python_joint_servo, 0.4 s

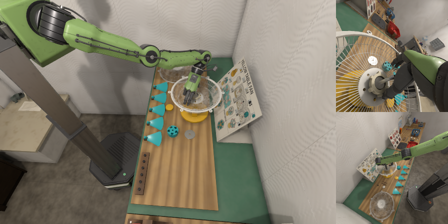R joints 45 33 27 -114 130, 401 -512 171, -12 15 -98, -97 -25 8, 85, tips 14 -2 125, 23 97 126, 6 98 125, -10 40 66. Torso joints 929. Base. Camera -152 -857 887, 44 42 -79, 62 -78 -7
arm.servo_j([0.789, 0.581, 0.463, -1.985, 2.265])
arm.gripper.move(0.085)
arm.move_thumb(0.014, -0.002, 0.125)
arm.move_index(0.023, 0.097, 0.126)
arm.move_middle(0.006, 0.098, 0.125)
arm.move_ring(-0.010, 0.040, 0.066)
torso.move(0.929)
base.move(0.000, 0.000, 0.000)

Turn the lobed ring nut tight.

arm.servo_j([0.714, 0.590, 0.609, -1.918, 2.425])
arm.gripper.move(0.087)
arm.move_thumb(0.017, -0.005, 0.124)
arm.move_middle(0.006, 0.097, 0.125)
